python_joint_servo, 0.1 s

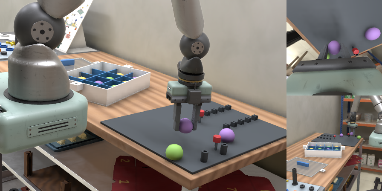R joints 24 32 -5 129 9 18 -100, 382 -182 68, 1 0 -100, 90 -44 1, 41. Torso joints 589. Base. Camera -456 -892 499, 65 69 -31, 74 -66 8
arm.servo_j([0.411, 0.565, -0.088, 2.253, 0.149, 0.322, -1.742])
arm.gripper.move(0.041)
torso.move(0.589)
base.move(0.000, 0.000, 0.000)

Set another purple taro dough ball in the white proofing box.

arm.servo_j([0.312, 0.455, -0.118, 2.296, 0.134, 0.392, -1.659])
arm.gripper.move(0.039)
